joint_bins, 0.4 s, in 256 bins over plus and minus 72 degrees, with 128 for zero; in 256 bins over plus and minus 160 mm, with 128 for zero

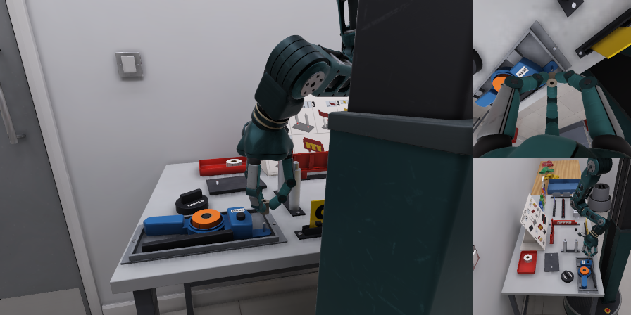R joints -115 -35 127 -39 -100 -80, 110 102 74, 0 1 -100, -98 -19 0, 13, tips 0 -15 152, 13 7 152, -12 7 151. Torso joints 797. Base. Camera -245 265 273, 92 -29 -27, -31 -95 -3

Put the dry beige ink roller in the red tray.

128 128 129 128 127 127 0 128 128 128 128 128 128 128 128 128 128 128 128 128
